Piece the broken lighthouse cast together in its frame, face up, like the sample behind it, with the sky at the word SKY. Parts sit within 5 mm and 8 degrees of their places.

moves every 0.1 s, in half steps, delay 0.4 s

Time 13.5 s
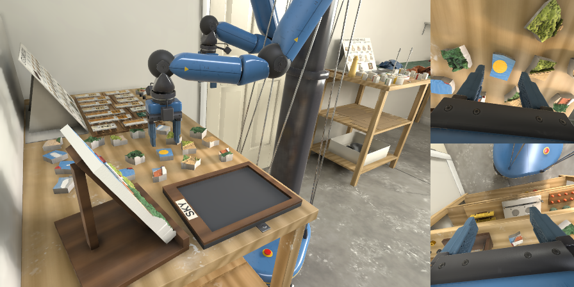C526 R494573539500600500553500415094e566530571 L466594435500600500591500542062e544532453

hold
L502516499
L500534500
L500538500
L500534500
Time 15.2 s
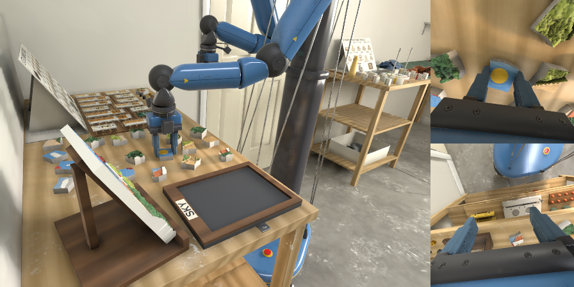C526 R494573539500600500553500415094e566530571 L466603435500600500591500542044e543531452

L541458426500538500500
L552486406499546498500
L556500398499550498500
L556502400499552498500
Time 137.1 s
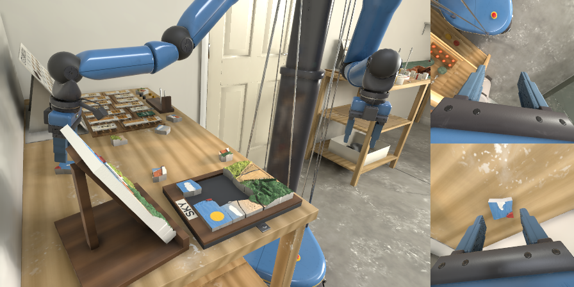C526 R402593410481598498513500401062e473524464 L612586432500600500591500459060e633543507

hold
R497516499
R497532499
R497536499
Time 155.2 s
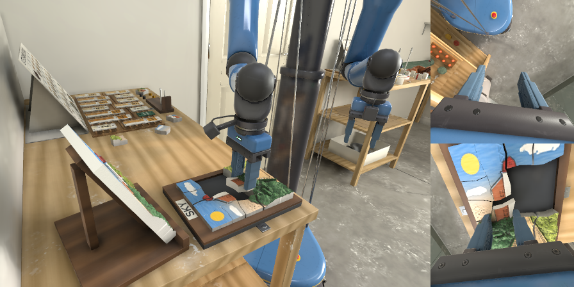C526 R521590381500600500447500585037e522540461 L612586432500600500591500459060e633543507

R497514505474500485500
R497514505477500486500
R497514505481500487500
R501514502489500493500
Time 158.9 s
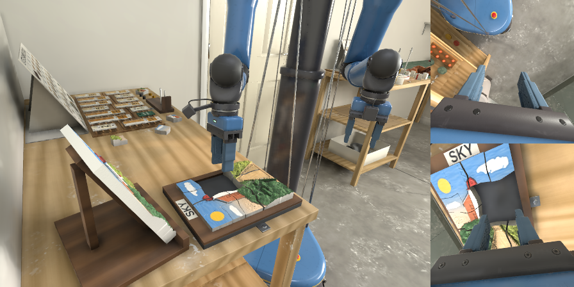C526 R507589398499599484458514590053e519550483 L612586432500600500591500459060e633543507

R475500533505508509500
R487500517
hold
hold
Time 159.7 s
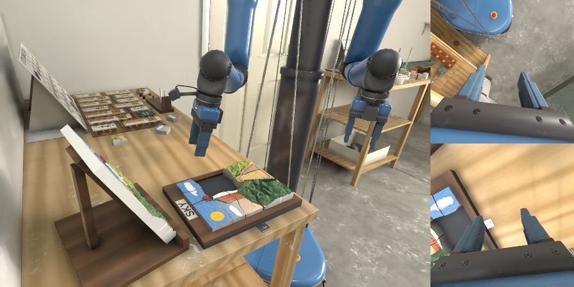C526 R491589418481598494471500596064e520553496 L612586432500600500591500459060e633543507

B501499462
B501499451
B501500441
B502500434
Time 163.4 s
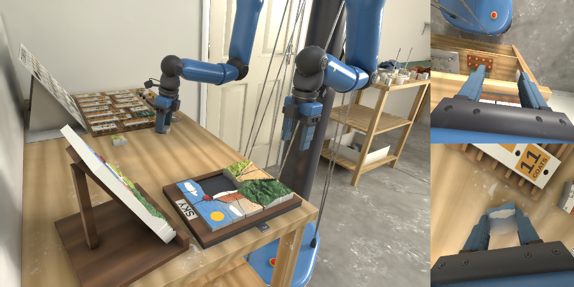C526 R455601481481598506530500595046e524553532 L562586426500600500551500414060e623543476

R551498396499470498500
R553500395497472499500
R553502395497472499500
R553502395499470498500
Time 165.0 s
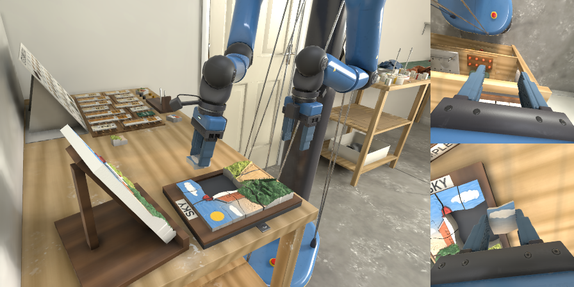C526 R495591402482598492455499589046e522534485 L562586426500600500551500414060e623543476

hold
hold
hold
hold
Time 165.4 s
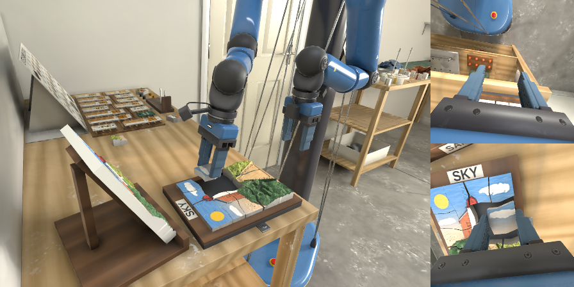C526 R500591392483598490447500585046e523528477 L562586426500600500551500414060e623543476

hold
R498498501
hold
hold
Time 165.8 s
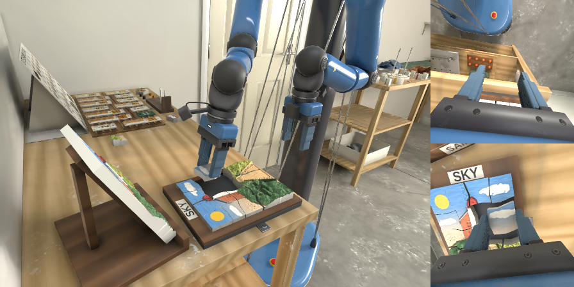C526 R500591393484598490447500585046e523528477 L562586426500600500551500414060e623543476

hold
R501510502
R501522502
R501530502
R500528500
R500524500
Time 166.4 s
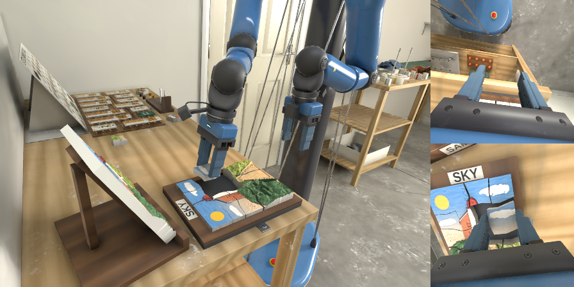C526 R500591393484598490447500585046e523528477 L562586426500600500551500414060e623543476

R498518501
R492512502
R486506502
R490504503
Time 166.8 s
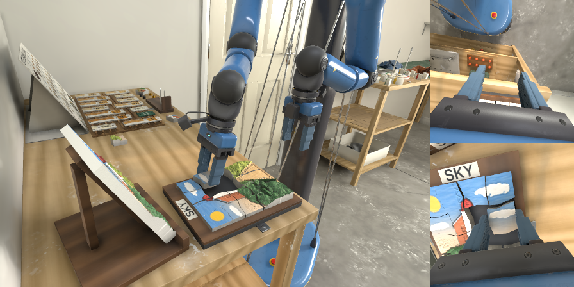C526 R500597393484598490447500585046e523527477 L562586426500600500551500414060e623543476

hold
R499500503501500502500
hold
hold
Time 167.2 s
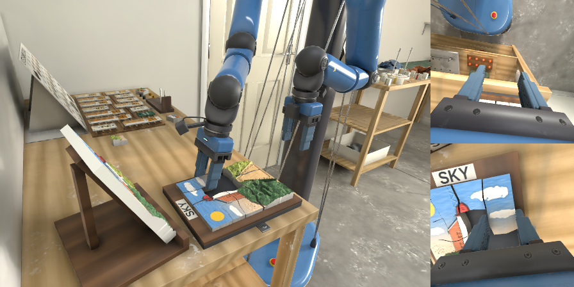C526 R498600393484598489447500585046e522527476 L562586426500600500551500414060e623543476

hold
R500500500500500500510
R500500500500500500507
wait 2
R500496500
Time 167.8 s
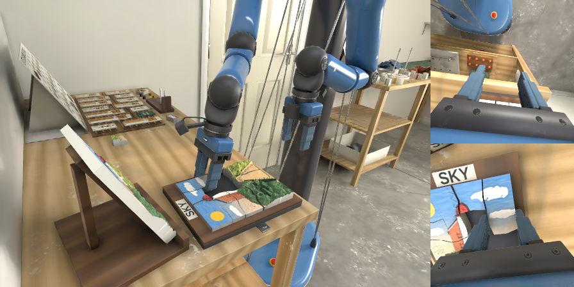C526 R498600393483598489447500585046e522527476 L562586426500600500551500414060e623543476

R500476500
R498458507500504500500
R489464544495528497500
R476478581490554495512
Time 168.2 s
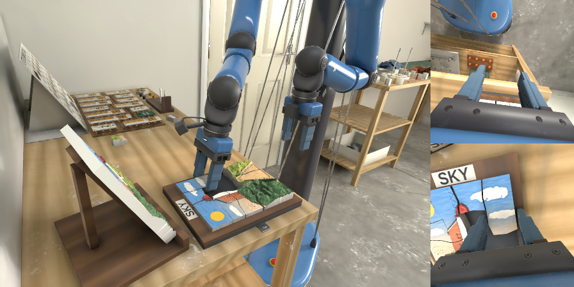C526 R498600393483598489447500585053e522526476 L562586426500600500551500414060e623543476

R467492607487572492500
R462498617486580490500
R461502622486582490500
R462504619486582490500
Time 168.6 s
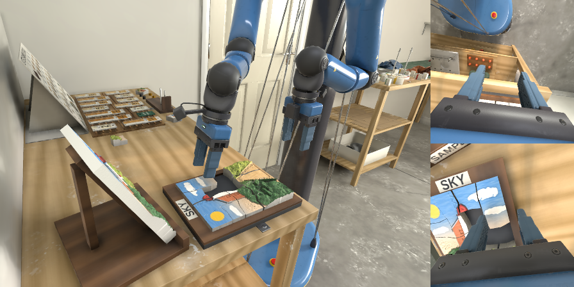C526 R496593399483598489460503591053e522531481 L562586426500600500551500414060e622543476

R464504618488582487500
R464502618488582487500
R463502621488582489500
R463504621488582489500
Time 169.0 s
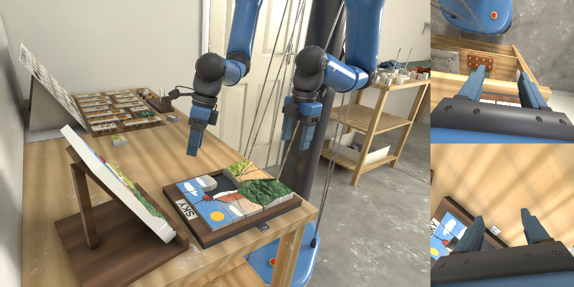C526 R488592424483598487518515597065e522545504 L562586426500600500551500414060e622543476

R463504621488584489500
R462502619488582489500
R462502619488582487500
R464502618488582487500
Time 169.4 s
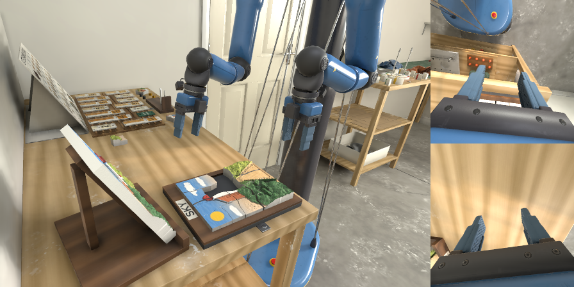C526 R480592450485598487572520567065e525552524 L562586426500600500551500414060e622543476

R464502618488582489500
R464502618488582489500
R465502614490580488500
R467502607490574488500
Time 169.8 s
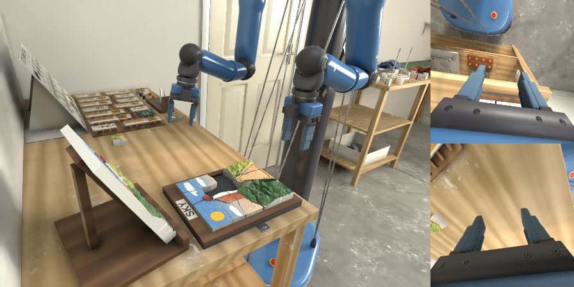C526 R472593476486598486598515510065e532554539 L562586426500600500551500414060e622543476

R474502582493556492500
R482502554496538495500
R490502528499522496500
hold
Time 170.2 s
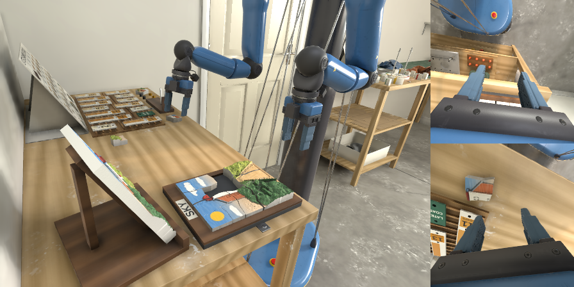C526 R464593501486598485587505452065e541554545 L562586426500600500551500414060e623543476

hold
hold
R501516504
R504532505
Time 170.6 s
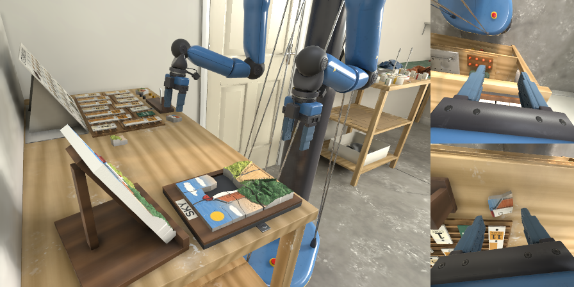C526 R461593511487598485573499432065e543554544 L562586426500600500551500414060e623543476

R503536503
R502532499
R500524500
R500514500501500502460
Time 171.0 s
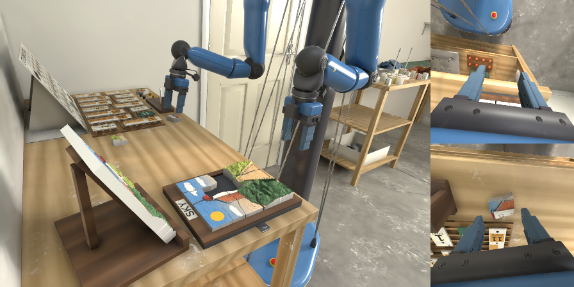C526 R461596512487598486573500432065e543553544 L562586426500600500551500414060e623543476

R500506500499500503460
R500502500500500500460
hold
R500498500500500500460
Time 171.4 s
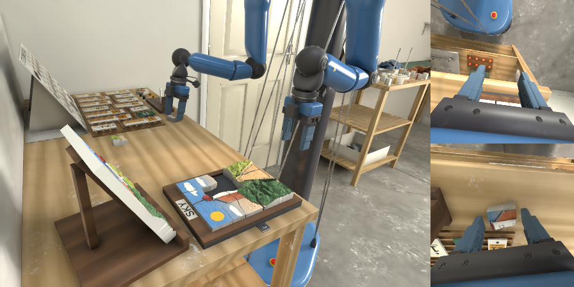C526 R462602512487598486573500432065e545553544 L562586426500600500551500414060e623543476

R500500500500500500490
R500496500500500500490
R500476500500500500490
R503454495
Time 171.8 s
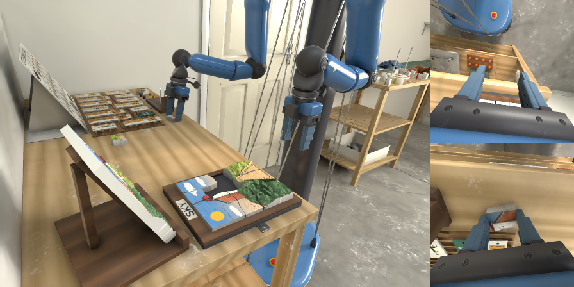C526 R461602512486598486573500432048e545553544 L562586426500600500551500414060e623543476

R512442465500490500500
R522442430502480499500
R532464404504472499500
R537488387503468497500
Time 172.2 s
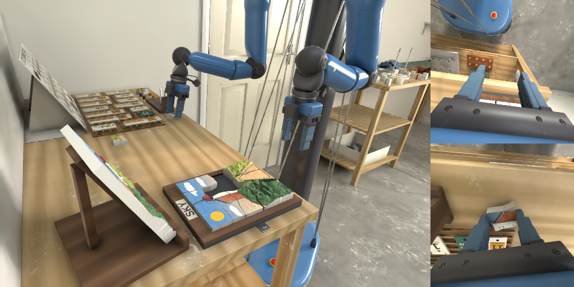C526 R462599512486598486573500431048e545553544 L562586426500600500551500414060e623543476

R540500382501466497500
R538500381499466498500
R540502382499466498500
R540502382501466497500
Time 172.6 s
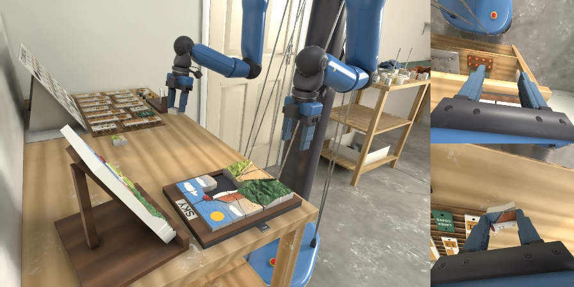C526 R467589495488598486583502444048e540554544 L562586426500600500551500414060e623543476

R539500380501466497500
R539500380499464498500
R539502380497464499500
R539502380497466499500
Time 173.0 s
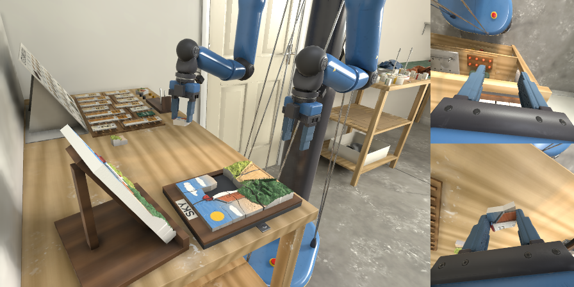C526 R476590470493599485594502467048e531554538 L562586426500600500551500414060e623543476

R539500380497466499500
R540500382499466498500
R540500382497466499500
R539500380497466499500
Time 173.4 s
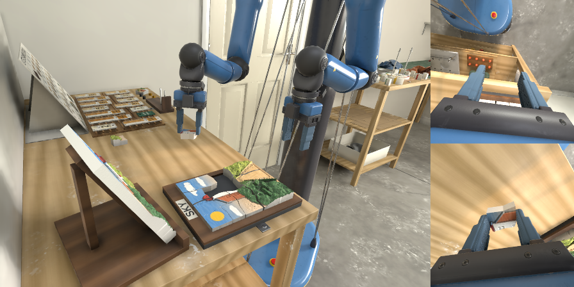C526 R484590444498599484600501493048e523552523 L562586426500600500551500414060e623543476

R539500380496466499500
R540500382496466499500
R536500390496468499500
R532498402496470499500
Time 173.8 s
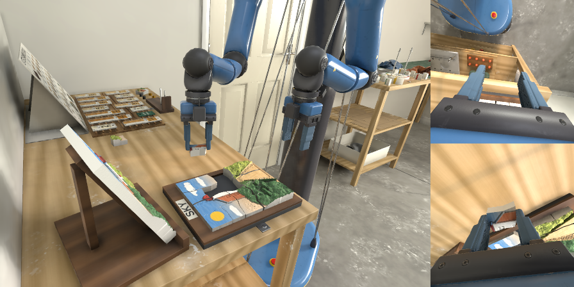C526 R493590418503599484598500518048e519545504 L562586426500600500551500414060e623543476

R524498425496478499500
R516498451496486499500
R509500474498492501500
hold
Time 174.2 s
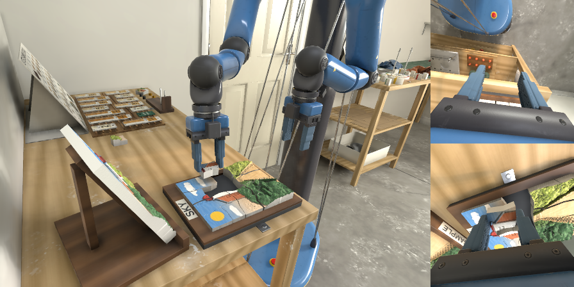C526 R501591393508598484591499542048e517531482 L562586426500600500551500414060e623543476

hold
hold
R501506502497502505500
R501512502495502510500
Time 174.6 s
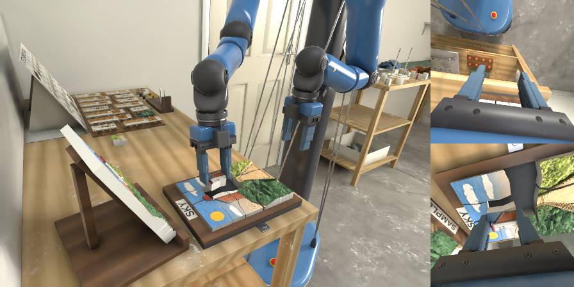C526 R505590383510598483586500550048e517519470 L562586426500600500551500414060e623543476

R503516503490500516500
R503516503489500518500
R503518503489500518500
R501516502490500514500
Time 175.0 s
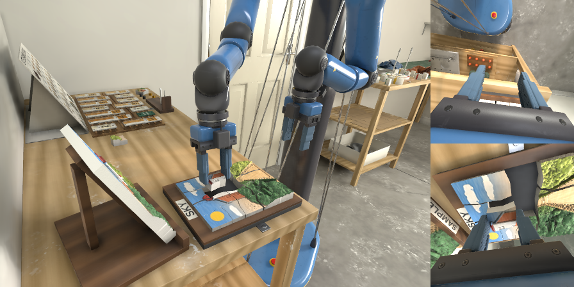C526 R505592384507598482587503550048e517519471 L562586426500600500551500414060e623543476

R500516500494500508500
R500514500
R499510498
R500506500
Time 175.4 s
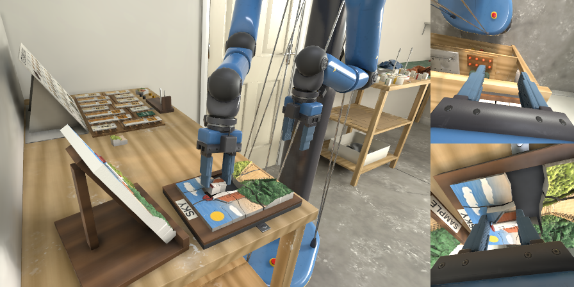C526 R505595384495596474585518549048e522527477 L562586426500600500551500414060e623543476

R500502500
hold
hold
R500500500500500500510
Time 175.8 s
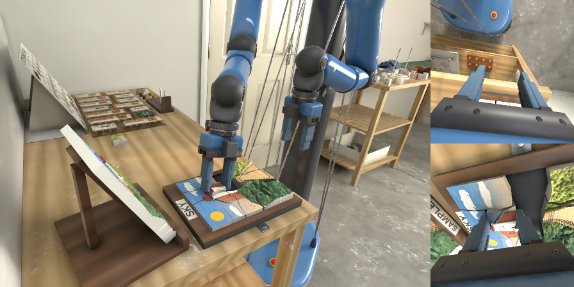C526 R505598384492596473585521549048e523528478 L562586426500600500551500414060e623543476

R500500500500500500506
hold
hold
hold
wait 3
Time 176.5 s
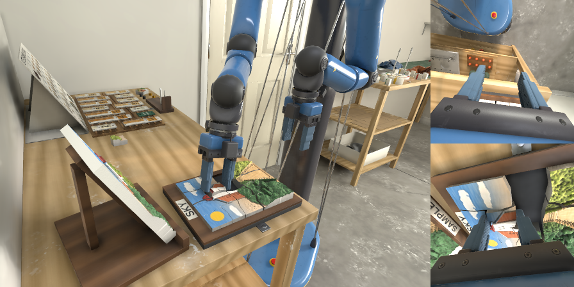C526 R505598384492596473585521549048e523528478 L562586426500600500551500414060e623543476

R497498497
R492498494
R490498495
R492498496
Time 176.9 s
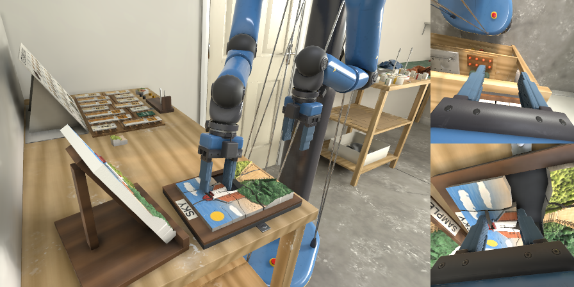C526 R505598384492596473585521549054e523528478 L562586426500600500551500414060e623543476

R500500500
R503500503
R506500504
hold
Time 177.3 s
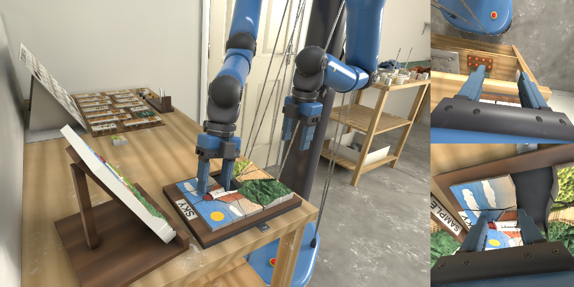C526 R504598383493596473585520548054e522527477 L562586426500600500551500414060e623543476

hold
hold
R500476500
R496454506500502500500
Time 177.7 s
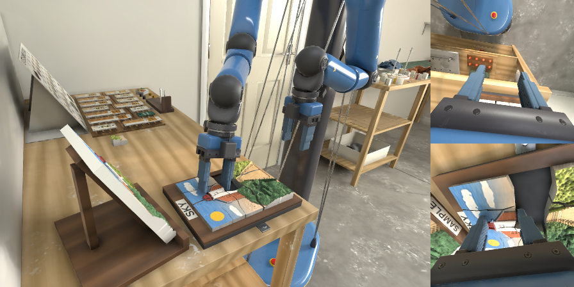C526 R504598384493596473585521549054e522527477 L562586426500600500551500414060e623543476

R475456540501510497500
R452470578502520493540
R438486602503526491500
R434498607503528491500
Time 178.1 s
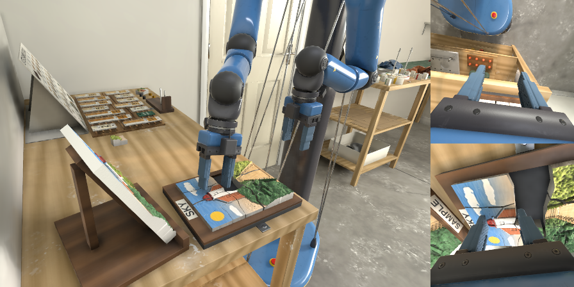C526 R504594384492596472585521548054e522528478 L562586426500600500551500414060e623543476

R434502607501528491500
R435502607502528493500
R435502607504528492500
R435502607504528492500
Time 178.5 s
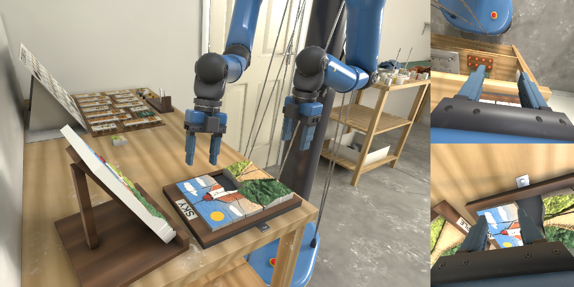C526 R493589401493597475592516535061e520537490 L562586426500600500551500414060e622543476

R434502607504528492500
R434502607504528492500
R434502607504528492500
R434502607504528494500
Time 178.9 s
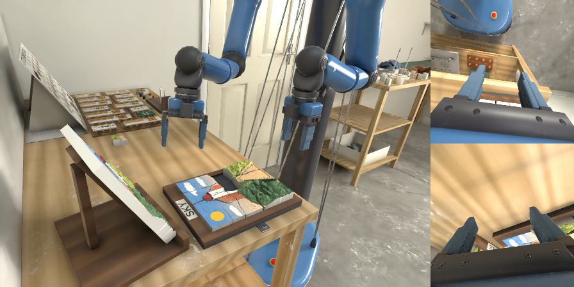C526 R479589424494597477598510515094e518546506 L562586426500600500551500414060e622543476

R434502607504530494500
R434502607504530494500
R434502607504528494500
R434500607504528494500
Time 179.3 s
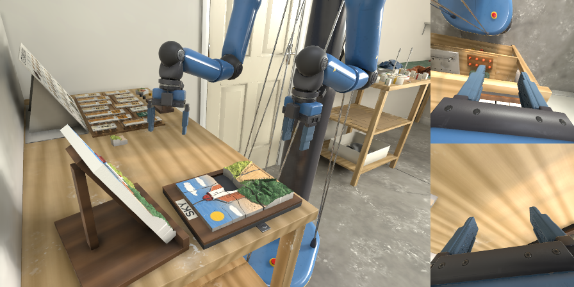C526 R465589447495598480600504494094e516550518 L562586426500600500551500414060e622543476

R434502607504528494500
R434502607504530494500
R434502607505530496500
R434500607505528496500
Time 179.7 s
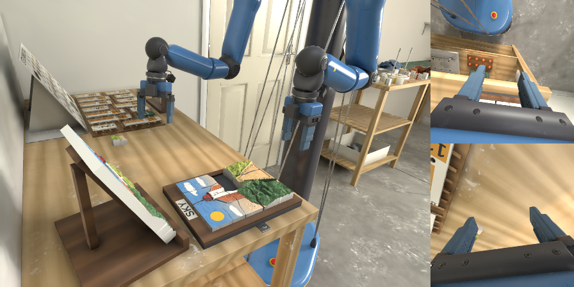C526 R450589470496599483596500473094e515551526 L562586426500600500551500414060e623543476

R434500607505528496500
R434500607505530496500
R434500607503530497500
R434500607503528497500
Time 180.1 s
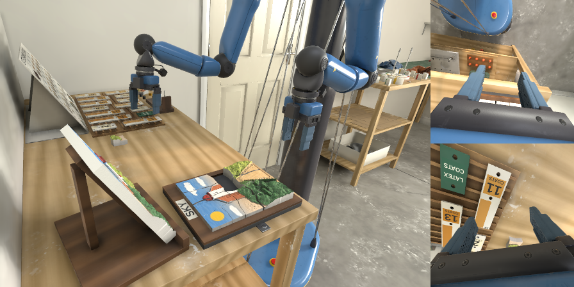C526 R436589493497599487588497453094e511551530 L562586426500600500551500414060e623543476

R435500607505528496500
R436500609505530496500
R443500611506530498500
R451500615506528498500
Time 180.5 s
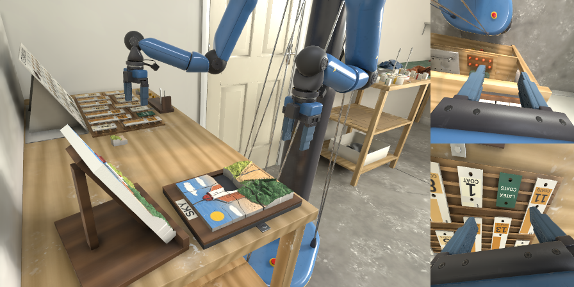C526 R422589517497599489576495435094e502548535 L562586426500600500551500414060e623543476

R462500619504528499500
R472498622504528499500
R483498623506528498500
R493498624506526498500
